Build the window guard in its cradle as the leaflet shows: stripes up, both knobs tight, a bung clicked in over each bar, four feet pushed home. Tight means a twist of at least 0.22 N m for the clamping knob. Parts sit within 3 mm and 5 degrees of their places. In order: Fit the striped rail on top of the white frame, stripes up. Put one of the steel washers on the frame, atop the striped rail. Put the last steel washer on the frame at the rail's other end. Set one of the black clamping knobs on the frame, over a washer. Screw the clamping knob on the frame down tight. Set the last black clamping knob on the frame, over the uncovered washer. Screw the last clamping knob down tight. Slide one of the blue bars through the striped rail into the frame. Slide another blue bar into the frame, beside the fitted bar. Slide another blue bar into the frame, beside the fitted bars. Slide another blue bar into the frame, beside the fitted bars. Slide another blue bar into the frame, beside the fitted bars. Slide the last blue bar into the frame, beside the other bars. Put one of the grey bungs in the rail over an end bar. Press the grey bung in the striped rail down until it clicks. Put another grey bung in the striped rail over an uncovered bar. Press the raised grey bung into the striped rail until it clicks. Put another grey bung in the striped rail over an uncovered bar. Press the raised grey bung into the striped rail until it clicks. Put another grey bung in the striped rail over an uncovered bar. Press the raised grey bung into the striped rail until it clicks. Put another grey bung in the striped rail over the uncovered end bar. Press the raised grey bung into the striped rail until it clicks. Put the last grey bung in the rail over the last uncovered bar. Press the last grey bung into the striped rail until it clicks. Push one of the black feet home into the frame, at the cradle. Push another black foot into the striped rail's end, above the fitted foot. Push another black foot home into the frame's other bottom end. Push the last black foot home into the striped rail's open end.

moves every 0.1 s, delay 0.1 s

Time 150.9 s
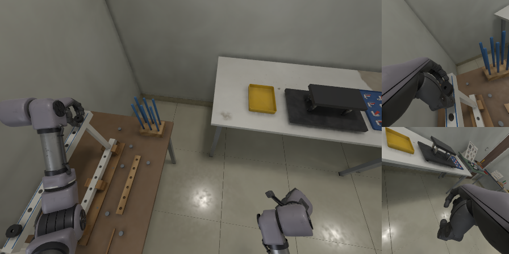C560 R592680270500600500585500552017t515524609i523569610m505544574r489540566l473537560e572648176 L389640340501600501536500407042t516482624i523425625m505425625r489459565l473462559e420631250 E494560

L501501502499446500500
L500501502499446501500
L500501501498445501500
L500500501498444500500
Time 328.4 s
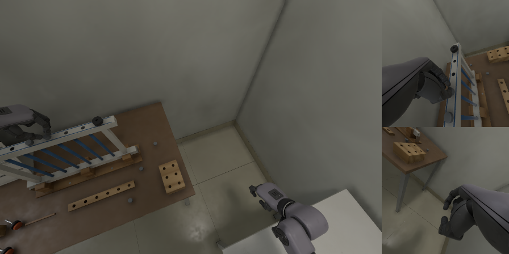C561 R566687271500600500456500590007t516531608i522562610m505544574r489540566l473538559e593637171 L377620312500600500437500422005t515464624i521444626m505443626r489460566l473463559e376612227 E494560

Lt500495500i500505499m500505499
Li500502499m500501499
L500502500t501492497i500505498m500504498r500500499
L499505499t502483493i499510496m500508496r500500497l500500498
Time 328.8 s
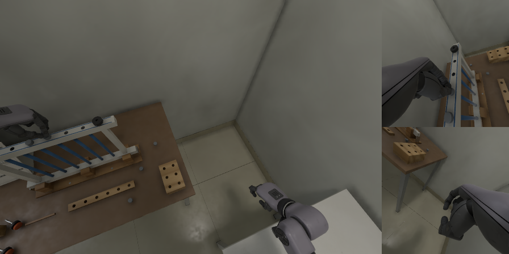C561 R566687271500600500456500590007t516531608i522562610m505544574r489540566l473538559e593637171 L378620312500600500437500422000t515459625i521448625m505448625r489460566l473463559e376612227 E494560

L498509498t502482492i499511496m500510496
L498511497t501492497i499506498m500504499r500500497l500500497
L497513497t501494498m500502499r500500497
L497515496t502484493i499511495m500507496l500500498
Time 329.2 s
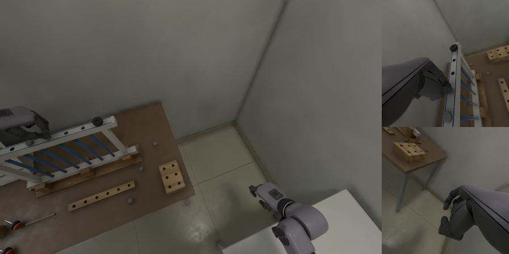C561 R566687272500600500456500590007t516531608i522562610m505544574r489540566l473538559e593637171 L377621312500600501437501423000t515457623i521448626m505451625r489460562l473463556e376612225 E494560

L497517495t504475488i499516493m500512493r500500497l500500498
Lr500499497l500500498
Lm500510494l500499498
Lr500499498l500499498
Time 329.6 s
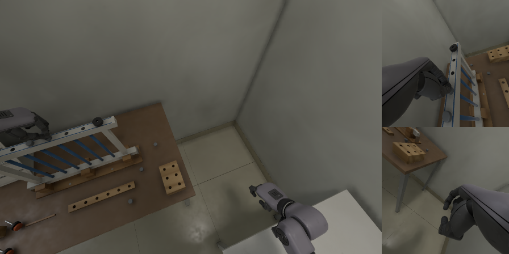C561 R566687272500600500456500590007t516531608i522562610m505544574r489540566l473538559e593637170 L377622312501600502436502423000t515456623i521448626m505453624r488459558l473462554e375612224 E494560

Lr500499498l500499498
L498511496l500499498
L500502498r500499499
L504492498t503480490i499513494m500507495
L510482494t501494496i500500499m500497499r500501504l500501503
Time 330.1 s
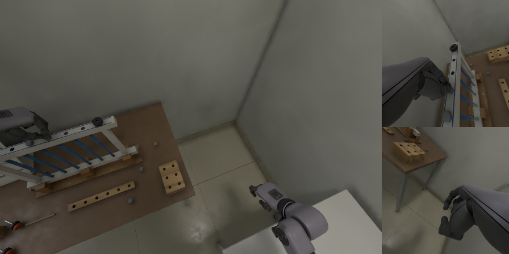C561 R566687271500600500456500590007t516531608i522562610m505544574r489540566l473538559e593637171 L377621312501600501437501423000t515455623i521448626m505453624r488458557l473461552e376612226 E494560

L519485486t500511501i501490500m500487501r500501505l500501507
L528503477t500517502i501486500m500486501r500501505l500501507
L534522471m500485502r500501506
L533533473t500510501r500501505l500500502
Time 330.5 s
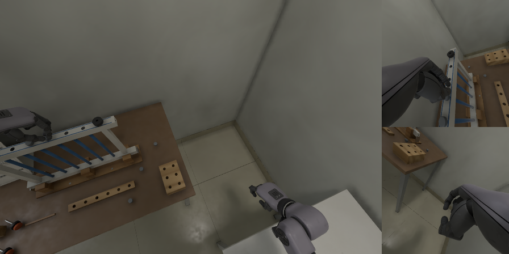C561 R566687271500600500456500590007t516531608i522562610m505544574r489540566l473538559e593637171 L388620304499600500437500422017t515469624i522436626m505438625r489460563l473462559e371610215 E494560

L530539476
L527543479
L526545480
L525546481
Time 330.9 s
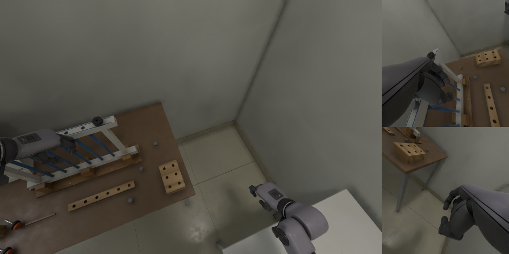C561 R566687271500600500456500590007t516531608i522562610m505544574r489540566l473538559e593637171 L398635296499600500437500422024t515473624i522434626m505433625r489460566l473462559e369611200 E494560

L524546482
L523546482
L523546482
L524545481
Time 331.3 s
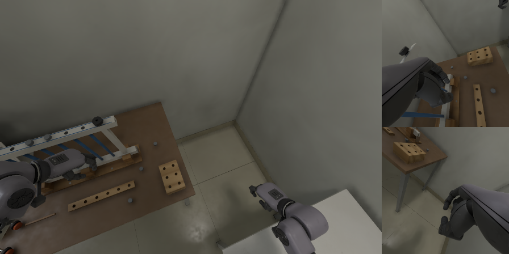C561 R566687271500600500456500590007t516531608i522562610m505544574r489540566l473538559e593637171 L408656287500600500437500422024t515473624i522434626m505433625r489460566l473462559e378624191 E494560

L525546481
L526545480
L526545480
L525544480
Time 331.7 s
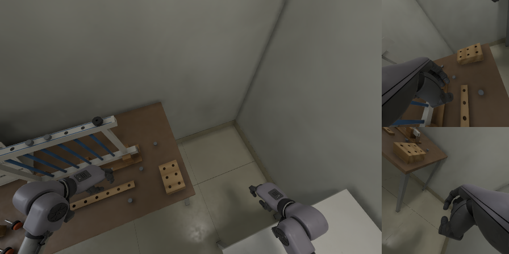C561 R566687271500600500456500590007t516531608i522562610m505544574r489540566l473538559e592637171 L418672280500600500437500422024t515473624i522434626m505433625r489460566l473462559e399640182 E494560

L522544482
L519544484
L513539489
L508531494
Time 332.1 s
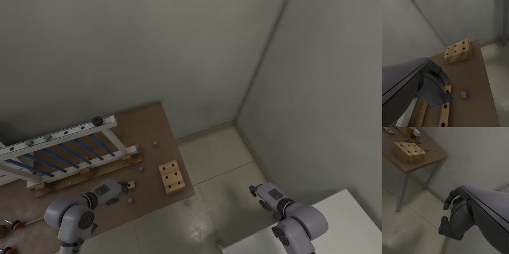C561 R566687271500600500456500590007t516531608i522562610m505544574r489540566l473538559e592637171 L426690273500600500437500422024t515473624i522434626m505433625r489460566l473462559e418648175 E494560

L502518498
L500508500
hold
L500500500
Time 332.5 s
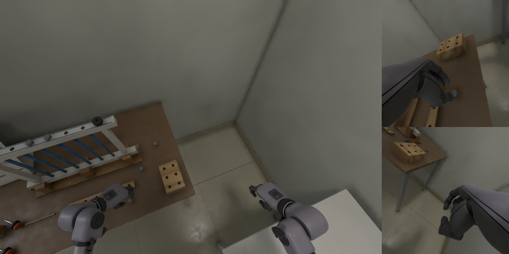C561 R566687271500600500456500590007t516531608i522562610m505544574r489540566l473538559e592637171 L427697272500600500437500422024t515473624i522434626m505433625r489460566l473462559e421649175 E494560

hold
hold
L501509501
L501519501
L501523501
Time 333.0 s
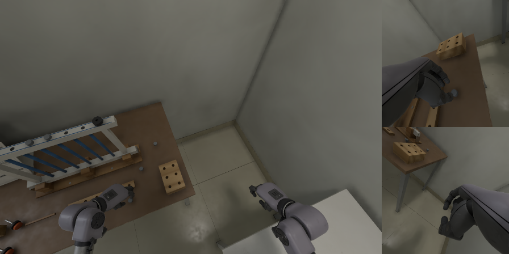C561 R566687271500600500456500590007t516531608i522562610m505544574r489540566l473538559e593637171 L428700272500600500437500422024t515473624i522434626m505433625r489460566l473462559e423649176 E494560

L501521500
L500516500
L500511500
L500506500
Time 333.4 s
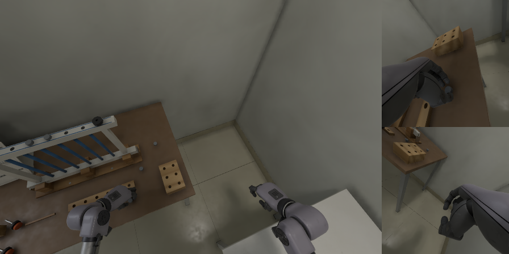C561 R566687271500600500456500590007t516531608i522562610m505544574r489540566l473538559e592637171 L428707272500600500437500422024t515473624i522434626m505433625r489460566l473462559e425650177 E494560

hold
hold
Lt500497500i500503500m500502500
Lt500494500i499506500m500505500
hold
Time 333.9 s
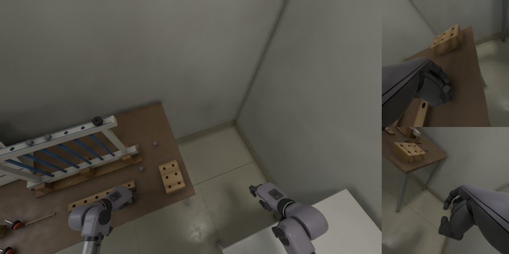C561 R566687271500600500456500590007t516531608i522562610m505544574r489540566l473538559e593637171 L428708272500600500437500422022t515471624i522435626m505434625r489460566l473462559e425650177 E494560

Lt500495500i499506500m500505500
Lt500501500i499507500m500505500
Lt500495499i500504499m500502499
Lt502484495i499507497m500506497r500499498l500500498
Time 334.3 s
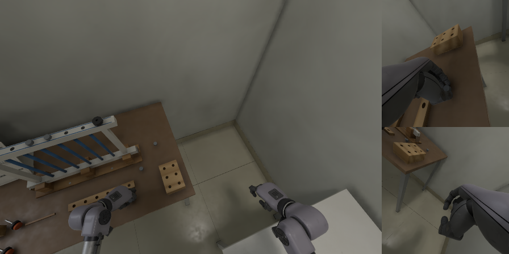C561 R566687271500600500456500590007t516531608i522562610m505544574r489540566l473538559e593637171 L428708272500600500437500422014t515470625i521441626m505440626r489460566l473462559e425650177 E494560

Lt503472489i499510495m500509495r500500497
Lt502478492i499509496m500508496l500500497
Li499510496m500510496r500500497
Lt502481493i499511496r500500497l500500498
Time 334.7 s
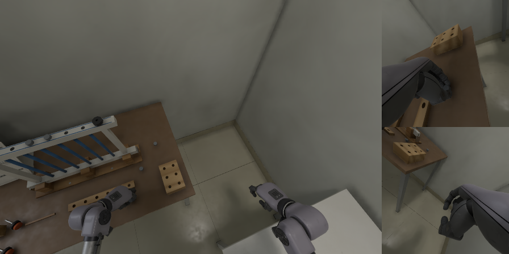C561 R566687271500600500456500590007t516531608i522562610m505544574r489540566l473538559e593637171 L428708272500600500437500422011t515466624i521441625m505439625r489460563l473462556e425650177 E494560

Ll500500498
Lr500500497l500500498
L500498500
L500489500r500499497l500499498
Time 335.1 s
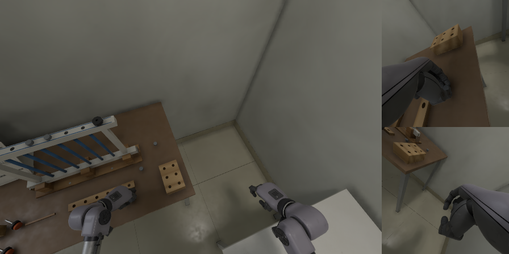C561 R566687271500600500456500590007t516531608i522562610m505544574r489540566l473538559e593637171 L428708272500600500437500422011t515466624i521441625m505439625r489460559l473462554e425650177 E494560

L500477501
L498463504500497500500
L497453508500495500500r500499499l500499498
L494448515500494500500t502480493m500511495r500499499
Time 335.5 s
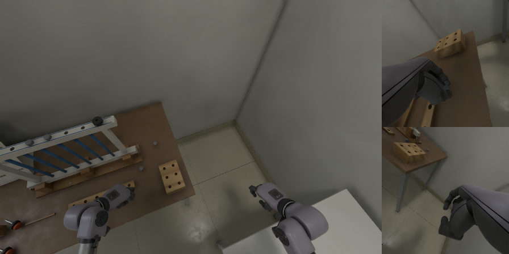C561 R566687271500600500456500590007t516531608i522562610m505544574r489540566l473538559e593637171 L427694274500600500440500420011t515466624i521441625m505439625r488459557l473461552e421649176 E494560

L492448521500494500500t503477491i499513495m500513494r500499499
L489447525500494500500t503474490i499514495m500514494r500499499l500499499
L488449526500494500500t503476490i499513495m500513494
L486448525500495500500t502481493i499510496m500510495
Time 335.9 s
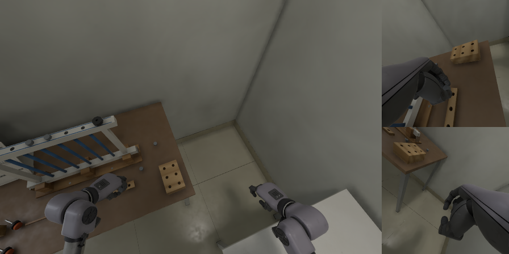C561 R566687271500600500456500590007t516531608i522562610m505544574r489540566l473538559e593637171 L423673283500600501447500415010t515466624i521442625m505439625r488457556l472460551e412648186 E494560

L486449523499496500500
L484447521499497500500
L483446520500497500500i499510497
L482446518500497500500
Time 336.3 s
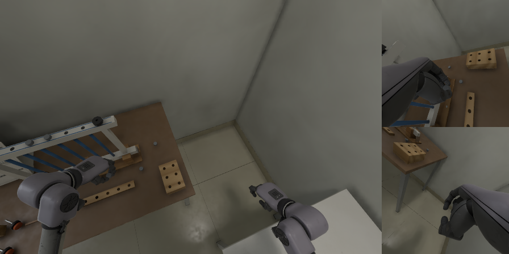C561 R566687271500600500456500590007t516531608i522562610m505544574r489540566l473538559e593637171 L418654291499600500451500413011t515466624i521442625m505439625r488457556l472460550e398641200 E494560

L481448517500497499500
L479448517500497499500
L476449518500497500500
L473454521500497500500
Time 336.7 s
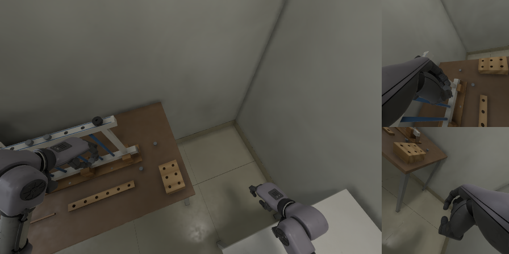C561 R566687271500600500456500590007t516531608i522562610m505544574r489540566l473538559e593637171 L410633298500600500455500411011t515466624i521441626m505439625r488457556l472460550e383628212 E494560

L470460526
L466472532500498500500
L466485534500498500500t503478492i499512496m500512495
L474497530t503476490i499513495m500513494
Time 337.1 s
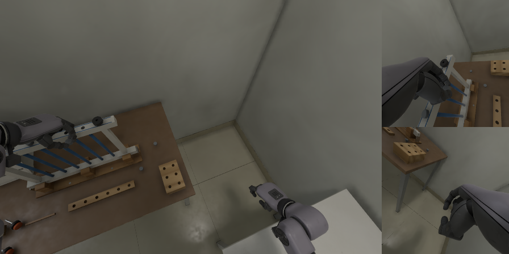C561 R566687271500600500456500590007t516531608i522562610m505544574r489540566l473538559e592637171 L397618309500600500457500410011t515466624i521441626m505439625r488457556l472460550e383621227 E494560

L482504522501499501500t503473488i499514494m500514493
L492505511
L497503504t503473489
Lt502481493i499510496m500511495
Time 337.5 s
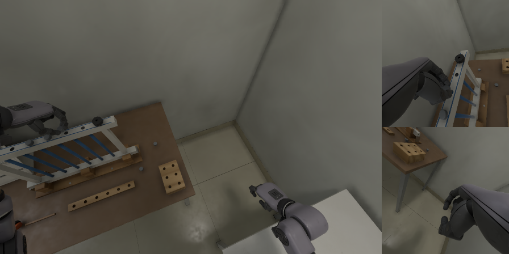C561 R566687271500600500456500590007t516531608i522562610m505544574r489540566l473538559e592637171 L391619317500600500458500409010t515465624i521442625m505439625r488457556l472460550e386621233 E494560

Lm500511496
hold
hold
hold
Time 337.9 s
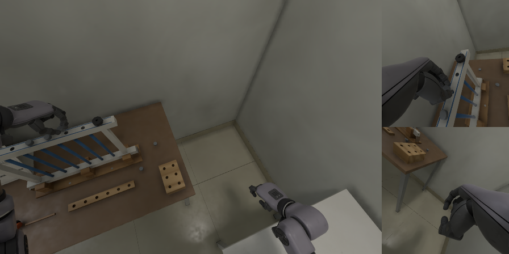C561 R566687271500600500456500590007t516531608i522562610m505544574r489540566l473538559e593637171 L390619317500600500458500409011t515466624i521442625m505439625r488457556l472460550e386621233 E494560

L500506499502500500500
L501512498503500499500
L500514497
L500511498501500500500
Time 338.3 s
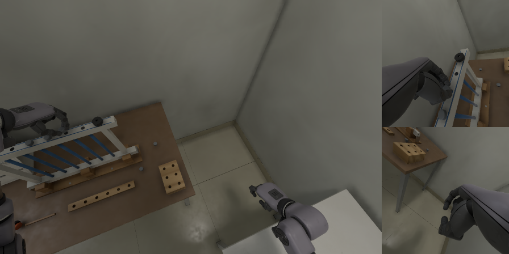C561 R566687271500600500456500590007t516531608i522562610m505544574r489540566l473538559e593637171 L391623316501600503458503409010t515466624i521442625m505439625r488457556l472460550e385622228 E494560

L499509499t503480493m500512495
L499509497t503477492i499511496m500513494
L499509497t503475490i499512496m500515493
Lt503474489i499513495
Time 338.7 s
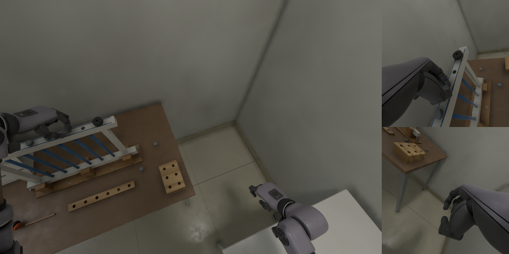C561 R566687272500600500456500590007t516531608i522562610m505544574r489540566l473538559e593637171 L391624316500600504458504409010t515465624i521442625m505439625r488457556l472460550e384623226 E494560

Lm500515493
hold
hold
L499508498
L499510497
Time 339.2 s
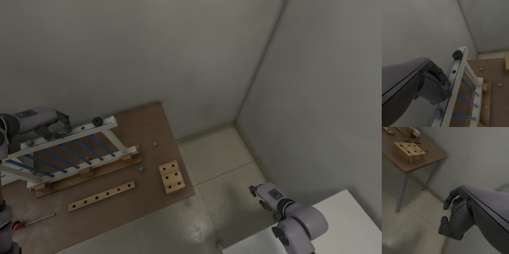C561 R566687272500600500456500590007t516531608i522562610m505544574r489540566l473538559e593637171 L391624316500600505458504409010t515465624i521442625m505439625r488457556l472460550e384623226 E494560

hold
L499509498t503474489i499514495m500514494
L500505499
L500501500t502480492i499511496m500511495
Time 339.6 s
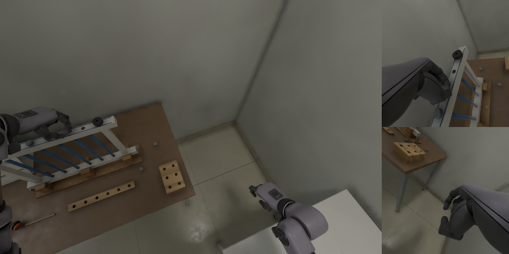C561 R566687271500600500456500590007t516531608i522562610m505544574r489540566l473538559e593637171 L391624316500600504458504409010t515464624i521442625m505438625r488457556l472460550e384623226 E494560

L500500500t501493498i500504499m500504499
Lt501500500i500499500m500499500
Lt500501500
Li500499500
Lm500499500
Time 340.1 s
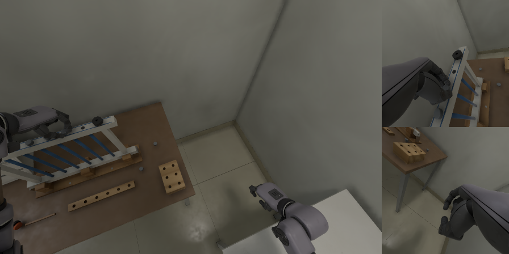C561 R566687271500600500456500590007t516531608i522562610m505544574r489540566l473538559e593637171 L391624316500600503458503409014t515467624i522439626m505436626r488457556l472460550e385623227 E494560

Lt500502500i500498500m500498500
Li500498499
Li500498499m500498499
L500500500m500500499
L500499500m500501500
L500495502499500500500t500501499m500502500
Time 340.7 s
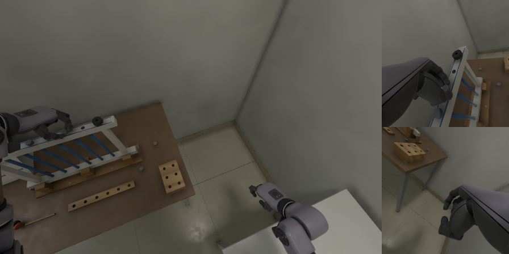C561 R566687271500600500456500590007t516531608i522562610m505544574r489540566l473538559e593637171 L391624316500600503458503409018t515468624i522437625m505434625r488457556l472460550e385623227 E494560

L499490503498500500500t500501500i500499501r500501503l500501502
L499489504498500500500r500502504l500502504
L500491503498500500500r500502506l501502505
Lt500501501r500501506l500502505
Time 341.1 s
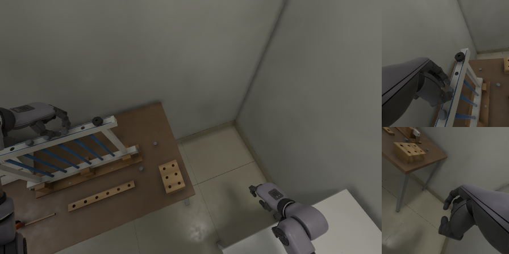C561 R566687271500600500456500590007t516531608i522562610m505544574r489540566l473538559e592637171 L390620317500600501458501409018t515469624i522436626m505436625r489459560l473461554e386621232 E494560

L500498500499500500500r500501505l500501505
L500500500r500500504
Lt500498500i500503500m500501501
Lt500495500i499506500m500504501l500500501
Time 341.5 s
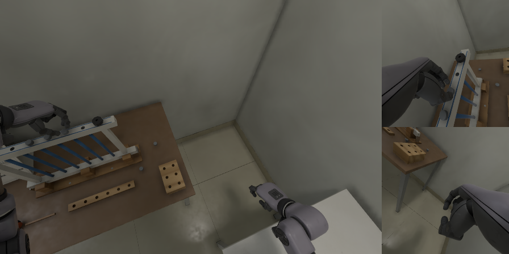C561 R566687271500600500456500590007t516531608i522562610m505544574r489540566l473538559e593637171 L390620317500600500458500409017t515469625i522438626m505436625r489460566l473462559e387621233 E494560

Lt500494500i499506500m500505500
Lt500495500i499507500m500506500
Lt500495500i499507500m500506500
Lt500495500i499507500m500505500
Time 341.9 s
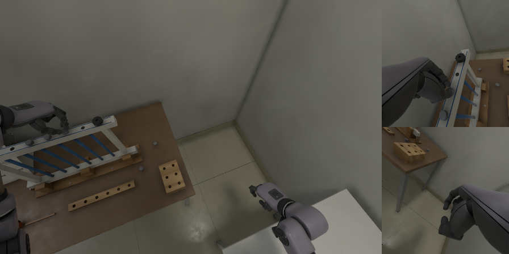C561 R566687271500600500456500590007t516531608i522562610m505544574r489540566l473538559e593637171 L390620317500600500458500409003t515463625i521446626m505443626r489460566l473463559e387621233 E494560

Lt500495500m500506500
Lt500496500i500503499m500503500
Lt501492497i500505498m500505498r500500499l500500499
L499504499t502482493i499509496m500508495r500500497l500500498
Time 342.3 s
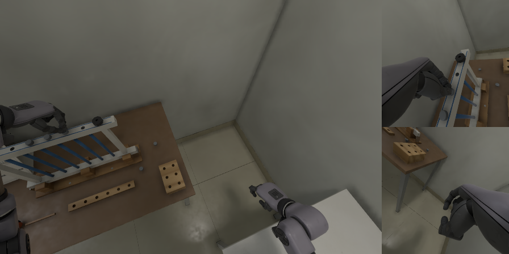C561 R566687271500600500456500590007t516531608i522562610m505544574r489540566l473538559e593637171 L390620317500600500458500409000t515458624i521449626m505449625r489460565l473462559e387621233 E494560

L499507498t502481492i499511496m500509495l500500497
L499510497t501491497i500506498m500503499r500500497
L499512497t501493498m500501500r500500497l500500498
L498515496t503483493i499511495m500506497l500500498
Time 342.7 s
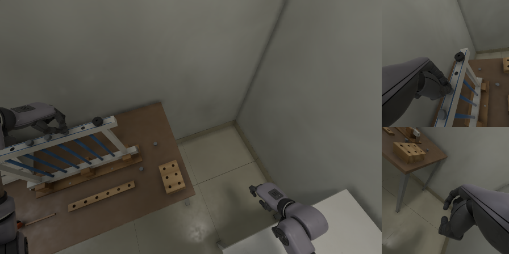C561 R566687272500600500456500590007t516531608i522562610m505544574r489540566l473538559e593637171 L390621317500600501458501409000t515457624i521449626m505450624r489459561l473462556e386622231 E494560

L498516495t504474488i499515493m500511494r500500497l500500498
L498517495l500500498
Lt504475487r500499497l500499498
Lt503478489i499515493m500508495l500499498
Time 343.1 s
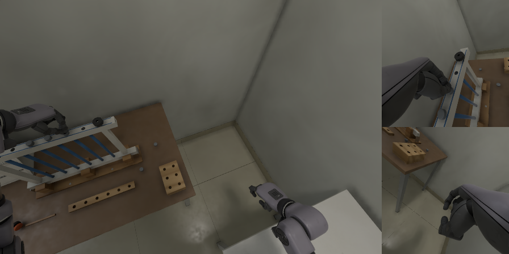C561 R566687272500600500456500590007t516531608i522562610m505544574r489540566l473538559e593637170 L390622317501600502458502409000t515456623i521448626m505452623r488459558l473462553e385622229 E494560

hold
L499515496t503477489r500499499l500499499
L500506498t504475488i499516493m500509495r500499499l500499499
L501495499t504476488m500508495r500499499
L504480495t503485493i499509496m500502497r500500501l500500501
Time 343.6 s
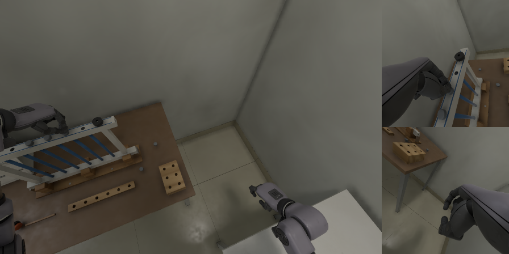C561 R566687271500600500456500590007t516531608i522562610m505544574r489540566l473538559e593637171 L390620316501600500458500409000t515455623i521448626m505452623r488457557l472461552e386621231 E494560

L508470488t501504499i500496499m500491501r500501505l500501505
L516483475t500516501i501487500m500486501l500502507
L524507464t500517502m500485502r500502507
L530528461t500514502i501490501r500501505l500501503
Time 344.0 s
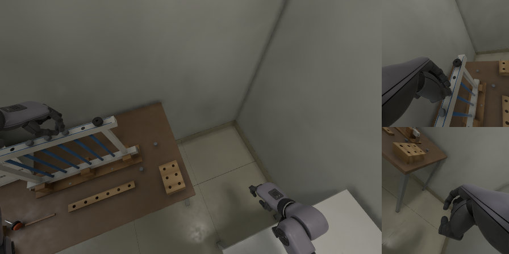C561 R566687271500600500456500590007t516531608i522562610m505544574r489540566l473538559e593637171 L396615308499600500459500409013t515466624i522438626m505439624r489459562l473462558e380619224 E494560

L531538468i500496500m500495501r500501504
L531544476l500500501
L530547482m500499500
L530551487
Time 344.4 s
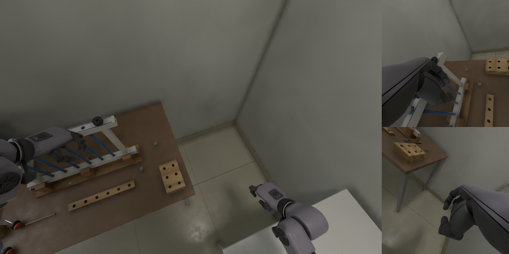C561 R566687272500600500456500590007t516531608i522562610m505544574r489540566l473538559e593637171 L408632297500600500459500409023t515472625i522434626m505434625r489460566l473463560e382627208 E494560

L529551491
L529551497
L529552501
L529551506
